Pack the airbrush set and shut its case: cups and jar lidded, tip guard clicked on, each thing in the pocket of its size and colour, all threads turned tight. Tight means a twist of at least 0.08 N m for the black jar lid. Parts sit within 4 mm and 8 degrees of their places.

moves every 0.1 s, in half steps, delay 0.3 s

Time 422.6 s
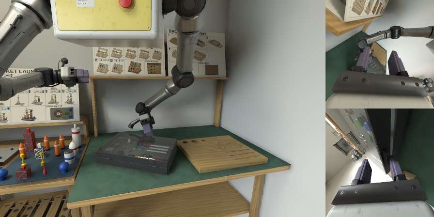C512 R483585468525562426518573566046e525503471 L406506468591500540535450421047e368512368

hold
R506486513
R508468527e512478521
R506440521e536466530
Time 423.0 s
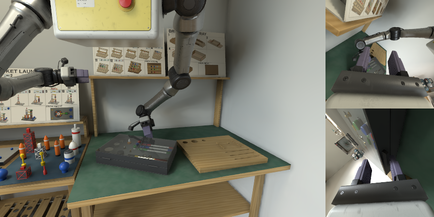C512 R483587469525560424517575564045e522505470 L406506468591500540535450421047e368512368

R500416500e558460531
R497412480e561464526
R493420472497500500500
R493442475
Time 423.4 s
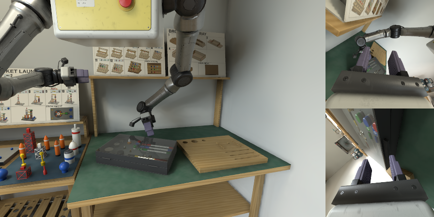C512 R484580472525560424517574565045e526500474 L406506468591500540535450421047e368512368

R495460484
R495480491
R499494496
hold
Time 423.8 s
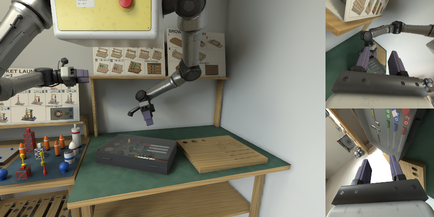C512 R483564468525560424517575564045e536494478 L406506468591500540535450421047e367512368

hold
hold
hold
hold
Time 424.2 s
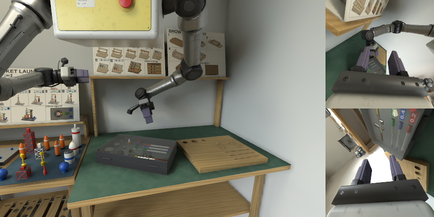C512 R482561467525560424517575564045e538493478 L406506468591500540535450421047e368512368

hold
hold
hold
hold
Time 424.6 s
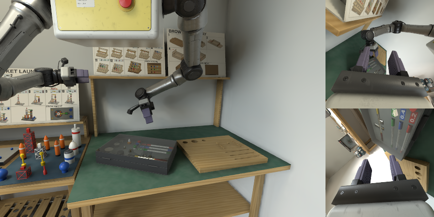C512 R482562467525559423517575564045e538493478 L406506468591500540535450421047e368512368

hold
hold
hold
hold
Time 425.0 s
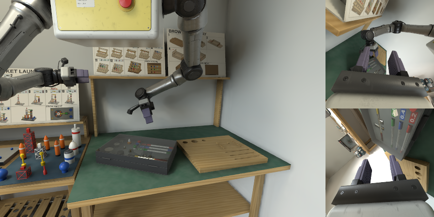C512 R482562467525559423517575564045e538493478 L406506468591500540535450421047e368512368

done
